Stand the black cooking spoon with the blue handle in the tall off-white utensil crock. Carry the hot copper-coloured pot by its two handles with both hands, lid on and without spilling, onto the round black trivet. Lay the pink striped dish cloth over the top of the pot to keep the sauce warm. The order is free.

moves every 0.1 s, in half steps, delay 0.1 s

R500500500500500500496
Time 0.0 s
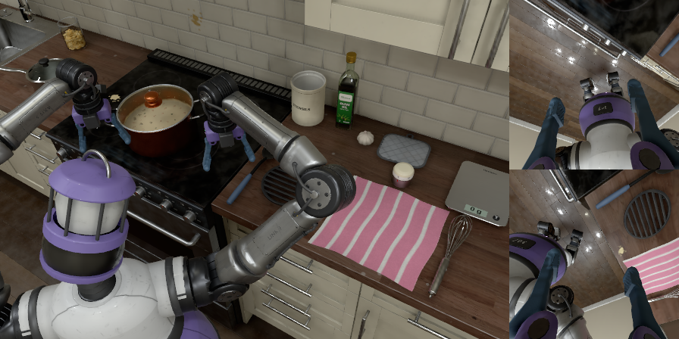C546 R469696445500600500597500523100e523660388 L387691462500600500597500523100e342653398

R503508511500504500500
R507520527500510500490
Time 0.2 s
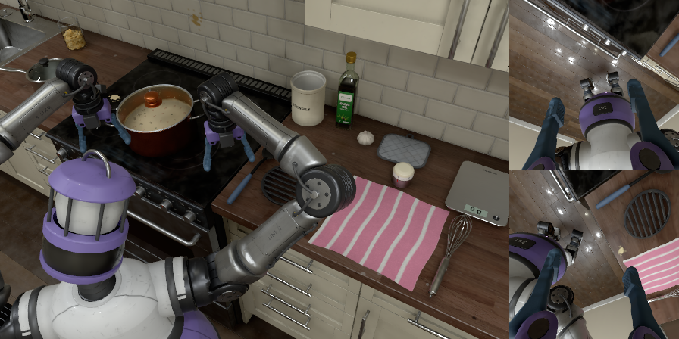C546 R470696445500600500598500521096e523660389 L387691462500600500597500523100e342653398

R513536547500516500500
R518548565500522500490e507518547
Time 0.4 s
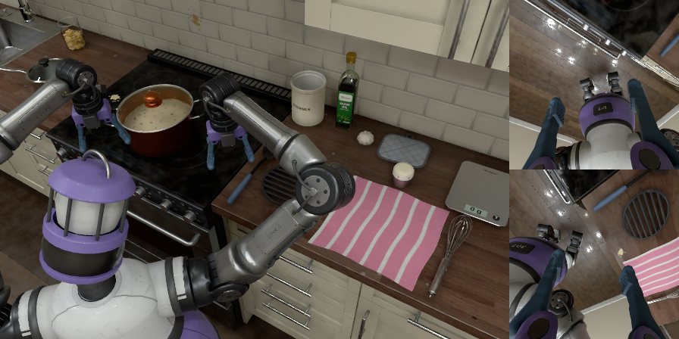C546 R471700450500600500599500516088e523661391 L387691462500600500597500523100e342653398

R522558580500528500500e506520557
R525566589500532500491
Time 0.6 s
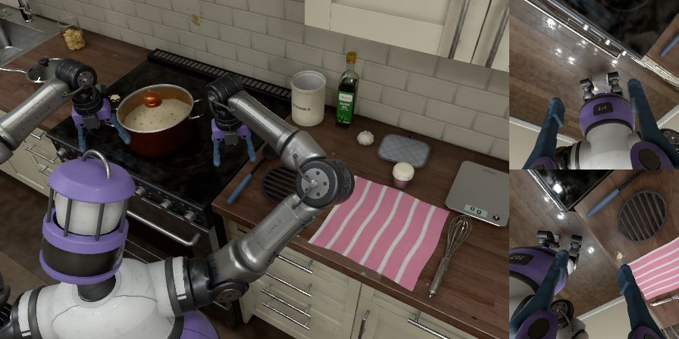C546 R473706459500600499600500505078e523663398 L387691462500600500597500523100e342653397

R523568590500532500500
R523568590503532500490
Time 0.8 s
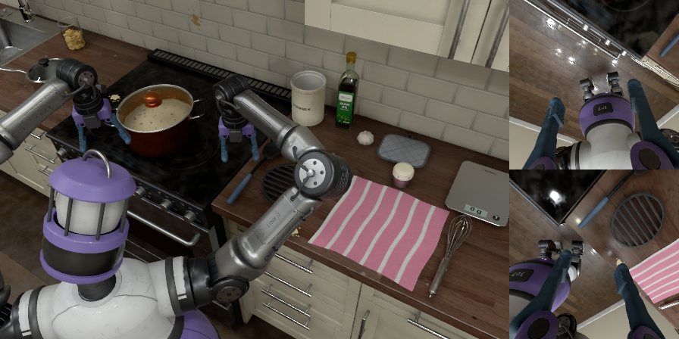C546 R476714469500600499600500493069e521663404 L387691462500600500597500523100e342653397

R525568592503534500500e489520562
R526568593501534499490e489528568
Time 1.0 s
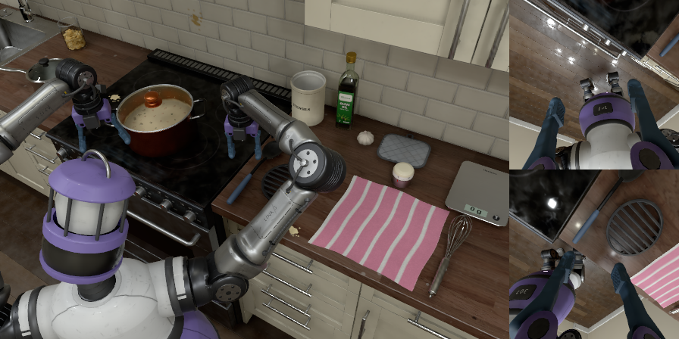C546 R478721479500600499598500480059e520665411 L387691462500600500597500523100e342653397

R526568593501532499500
R525568592503532500493
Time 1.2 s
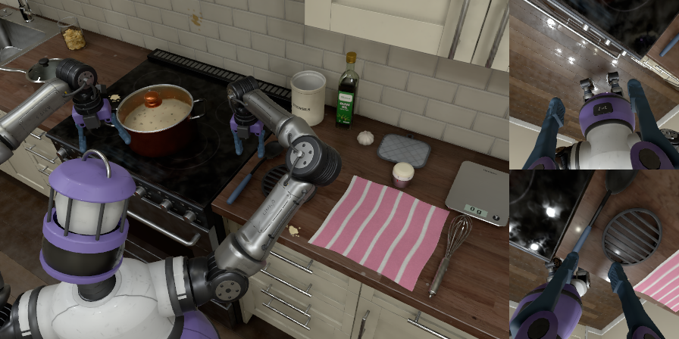C546 R481729489500600499595499468050e518668419 L387691462500600500597500523100e342653397

R522562586503530500500e478532562
R520556576503528500497e482538558
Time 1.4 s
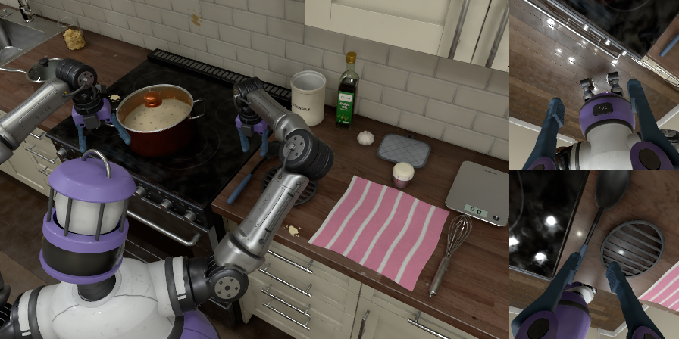C546 R484736499500600499590499457043e515672426 L387691462500600500597500523100e342653397

R516544561503522500500e483530545
R512530542503514500500
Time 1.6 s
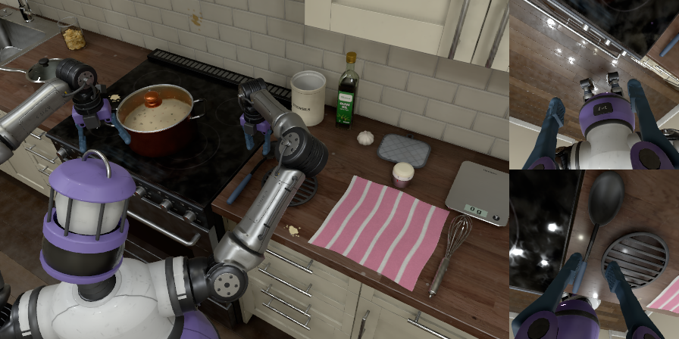C546 R486741506500600499586499450040e513675431 L387691462500600500597500523100e342653397

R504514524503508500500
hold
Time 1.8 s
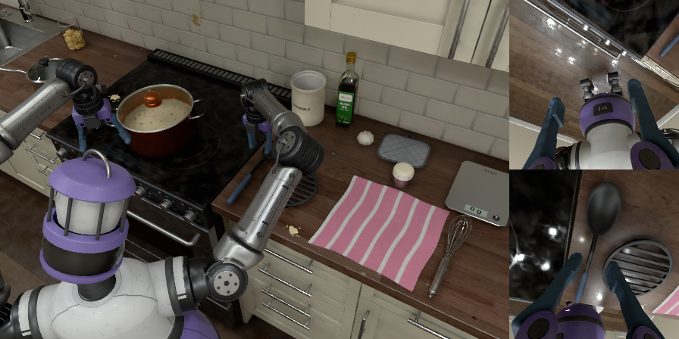C546 R486743508500600500585500447040e512676433 L387691462500600500597500523100e342653397

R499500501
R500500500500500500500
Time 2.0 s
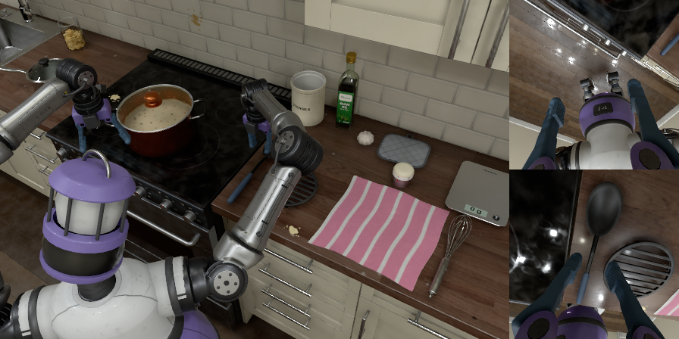C546 R486743509500600500584500446040e511676433 L387691462500600500597500523100e342653398

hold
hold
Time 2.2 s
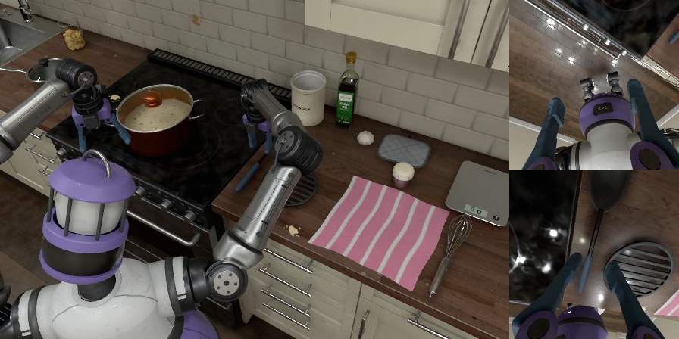C546 R486743509500600500584500446040e511676433 L387691462500600500597500523100e342653398

R501500504
R509508520500498500500
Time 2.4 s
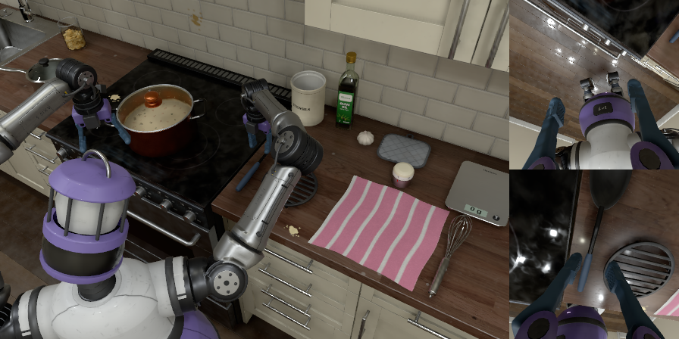C546 R486743509500600500584500446040e511677434 L387691462500600500597500523100e342653398

R519520538
R527534555500498500500
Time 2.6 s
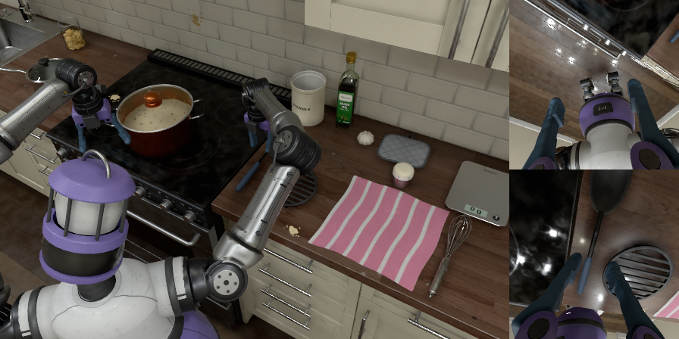C546 R488745513500600500585500447040e509679437 L387691462500600500597500523100e342653397

R527546561500496500500
R517554539
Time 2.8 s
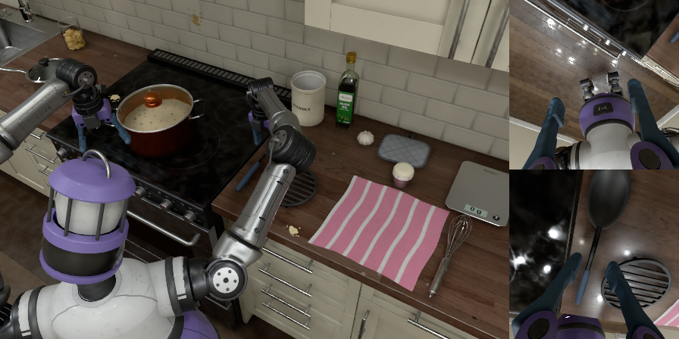C546 R491750520500600499586500448040e506683442 L387691462500600500597500523100e342653397

R507556515
R503550503
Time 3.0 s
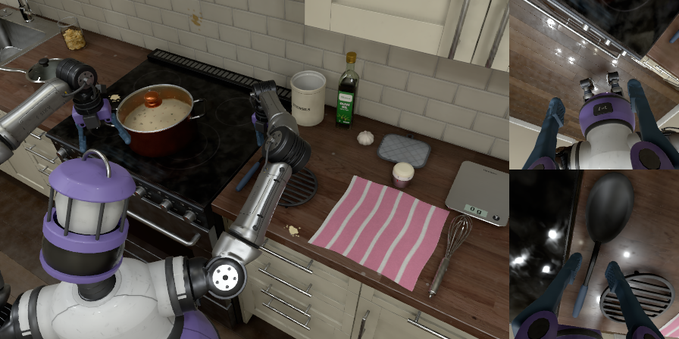C546 R492756522500600499586500449040e506687444 L387691462500600500597500523100e342653397

R500542500
R500524500
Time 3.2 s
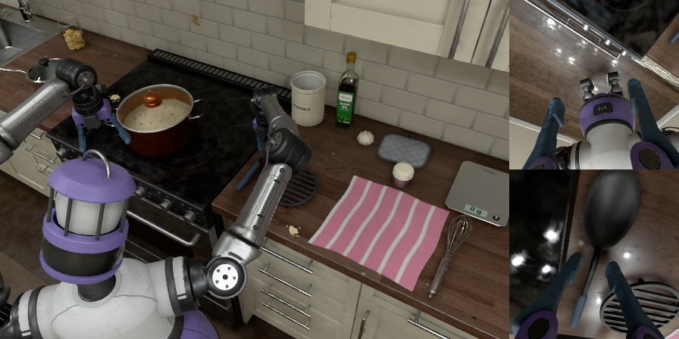C546 R492761522500600500586500449040e506688445 L387691462500600500597500523100e342653397

hold
hold
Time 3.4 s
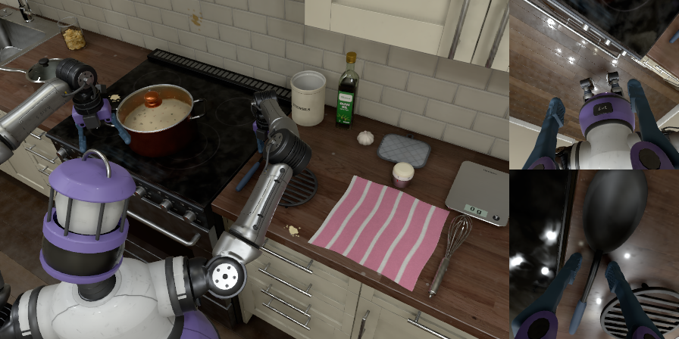C546 R492762522500600500586500449040e506689445 L387691462500600500597500523100e342653398

R500498500500500500460
hold
hold
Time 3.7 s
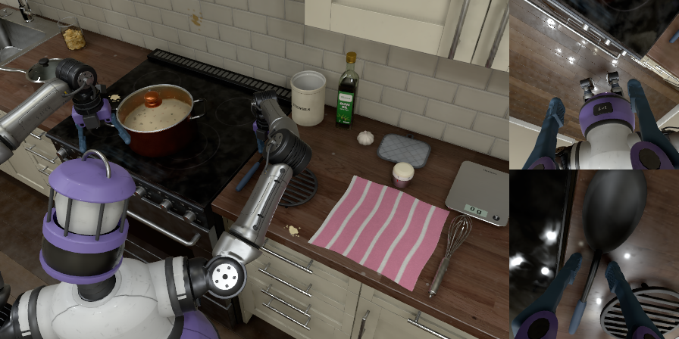C546 R492762522500600500586500449039e506688445 L387691462500600500597500523100e342653398

hold
hold
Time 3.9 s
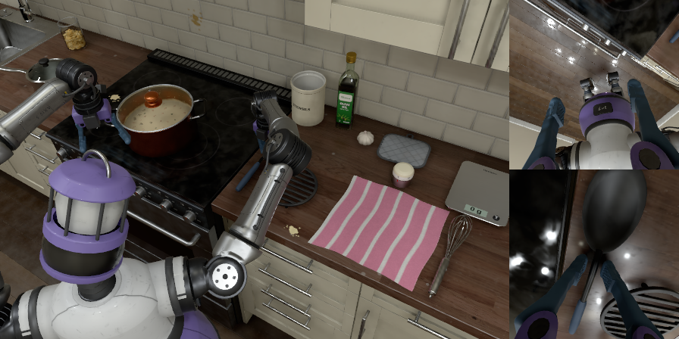C546 R492762522500600500586500449010e506688445 L387691462500600500597500523100e342653398

hold
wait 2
R499476501506500497500
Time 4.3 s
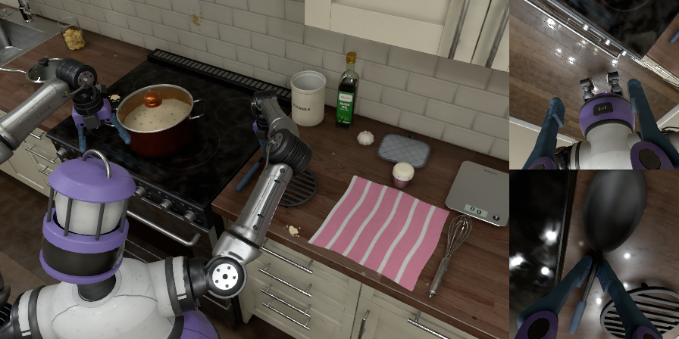C546 R492762522500600500586500449008e506688445 L387691462500600500597500523100e342653398

R500446503511500494500
R504414504517500491500
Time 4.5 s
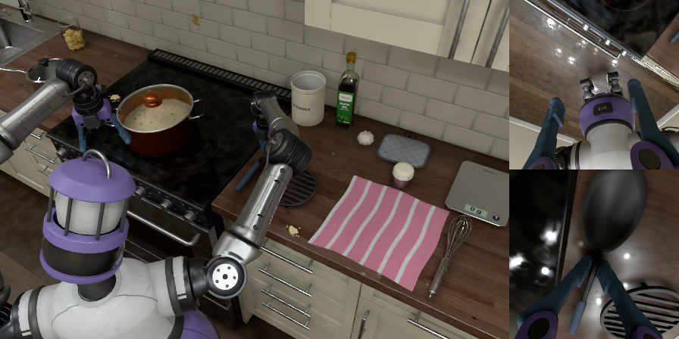C546 R492760522501600501586500449008e506687444 L387691462500600500597500523100e342653398

R507392510521500487500
R516380521525500483500e505462469
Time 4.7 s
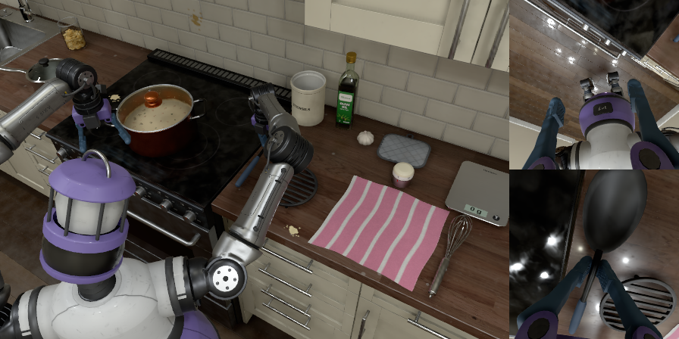C546 R493748523505599510586501449008e507679439 L387691462500600500597500523100e342653398

R524378532530500481500e510478476
R534382548534500480500e503482483
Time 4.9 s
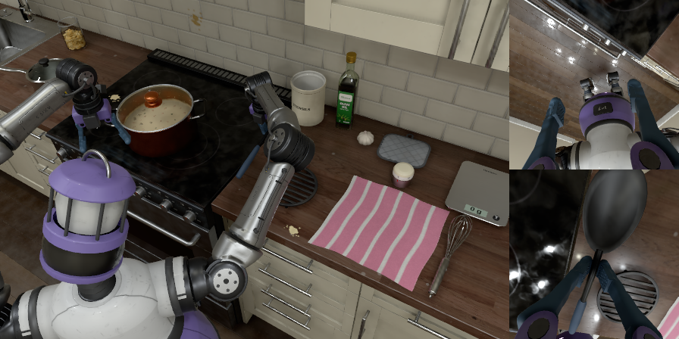C546 R495735525512597520586500449008e508677436 L387691462500600500597500523100e342653398

R541386558537500477500e493480490
R546390565542500474500e494488494
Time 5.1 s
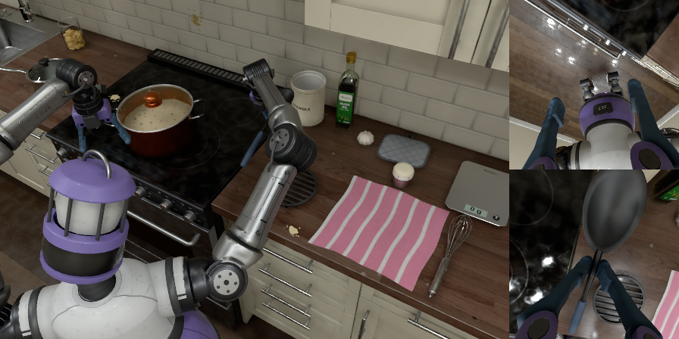C546 R499722531519593533586500449008e507675435 L387691462500600500597500523100e342653398

R549390565546500473500e496488493
R549392562548500471500e497488492
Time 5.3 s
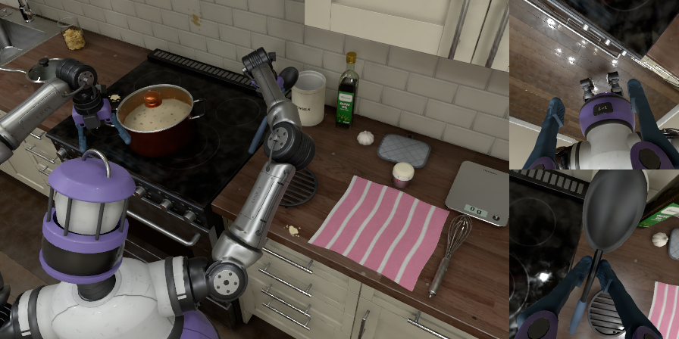C546 R504710538528584547586500449008e507674434 L387691462500600500597500523100e342653398

R546392559548498471500e500494494
R544400558549498470500e501496496
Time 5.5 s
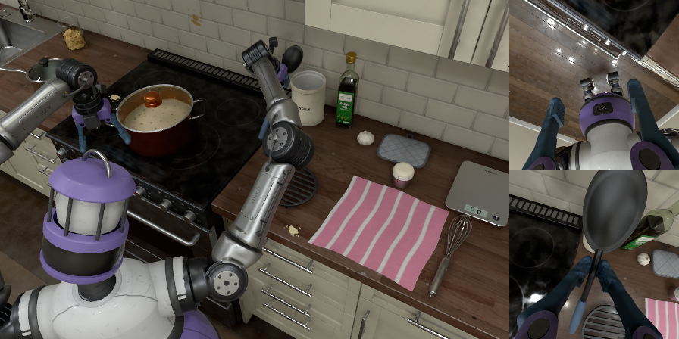C546 R509698545536571561586500449008e507673434 L387691462500600500597500523100e342653398

R546408556549500470500e500496497
R546418559552500470500e503508506
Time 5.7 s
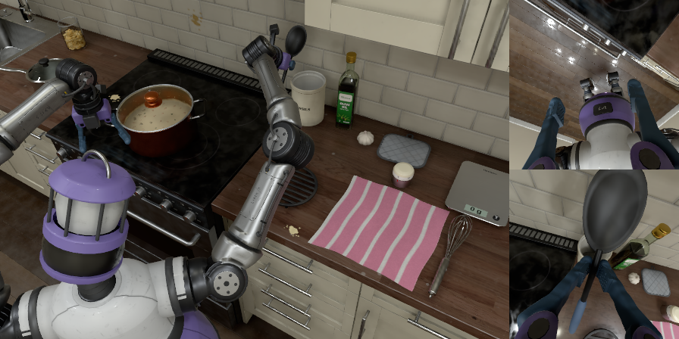C546 R513689549541559570586500449008e507673434 L387691462500600500597500523100e342653398

R547430560551498471500e503522517
R549448562546498473500e495528528
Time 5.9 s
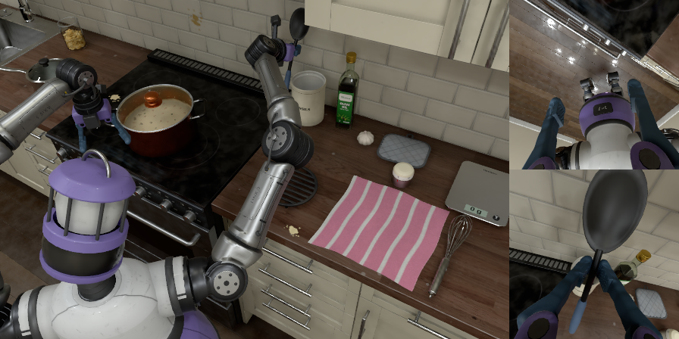C546 R519678557547534581586501449008e506675436 L387691462500600500597500523100e342653397

R546464562541500476500
R533478549531498480500
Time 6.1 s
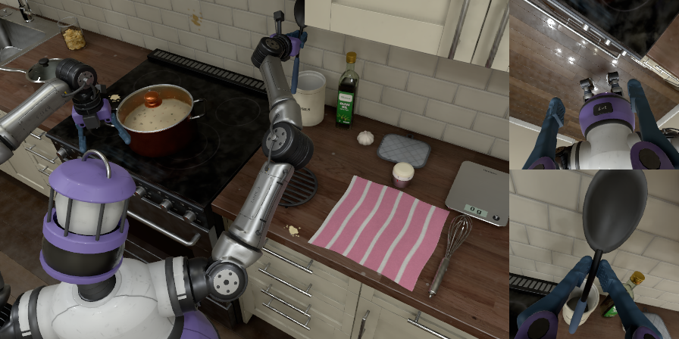C546 R525672564550516585586501450008e504678439 L387691462500600500597500523100e342653397

R522488535521498487500
R511496517510500493500
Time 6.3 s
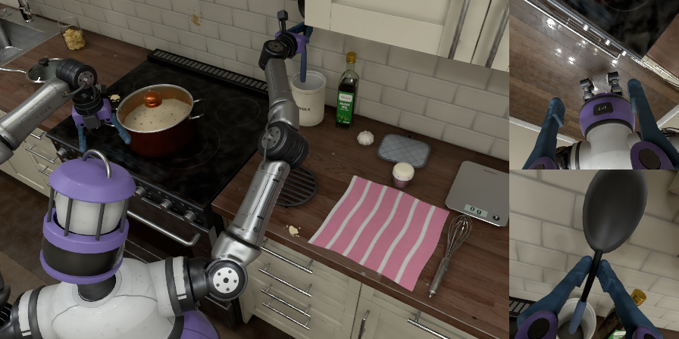C546 R528670569550504587587500450008e502680442 L387691462500600500597500523100e342653397

R503500506503500497500
R500500500
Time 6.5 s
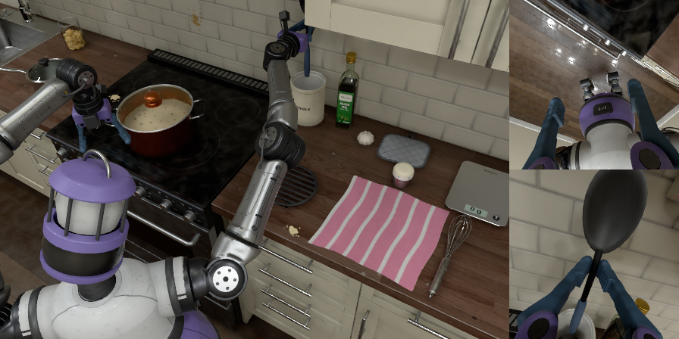C546 R529670570550500587587500450008e502681443 L387691462500600500597500523100e342653398

hold
hold
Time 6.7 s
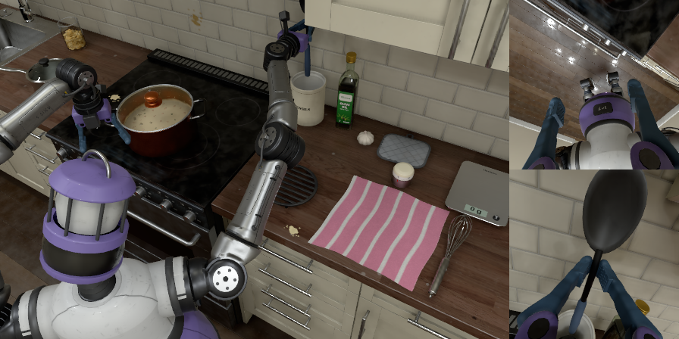C546 R529670570550500587587500450008e502681443 L387691462500600500597500523100e342653398

hold
R494524506499500496500
R487550513496500493500
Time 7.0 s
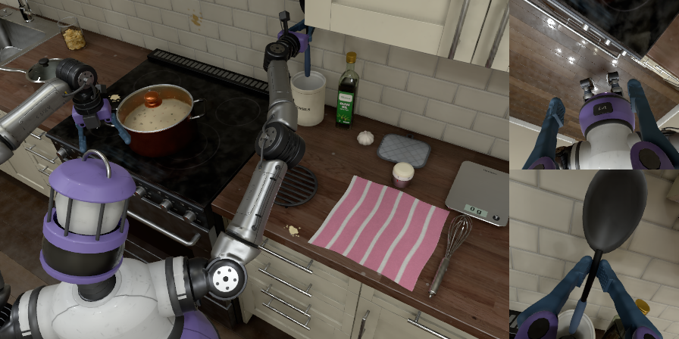C546 R529670570550500587587500450008e502681443 L387691462500600500597500523100e342653398

R485570519496500490500
R482578521494500489500
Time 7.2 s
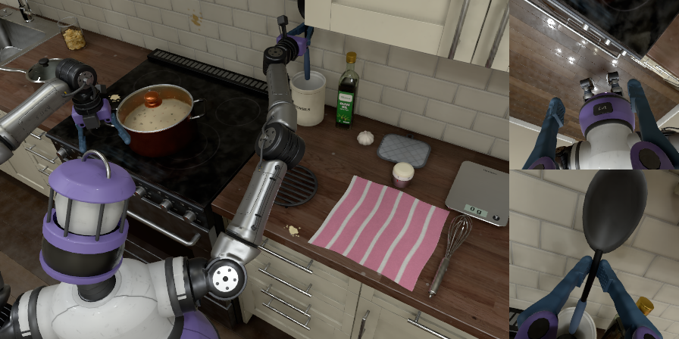C546 R528675572550500587587497450008e502682444 L387691462500600500597500523100e342653398

R479584521493500487500
R479584521493500487500e489536523
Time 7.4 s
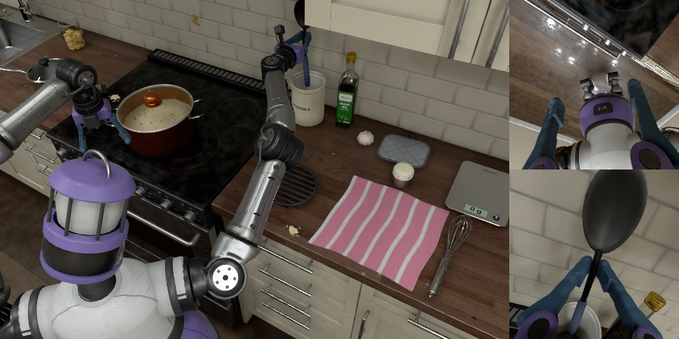C546 R525686575550500587586491451008e500686447 L387691462500600500597500523100e342653398

R479586521491500489500e487538524
R483582520493500490500e485538524
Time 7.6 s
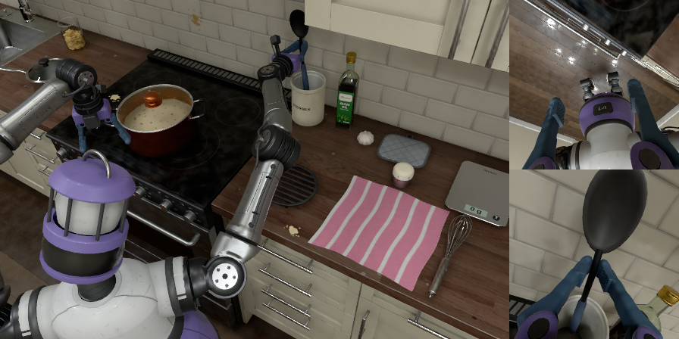C546 R523696577550500587586485451008e498691450 L387691462500600500597500523100e342653398

R487568513496500493500
R492552506499500496500
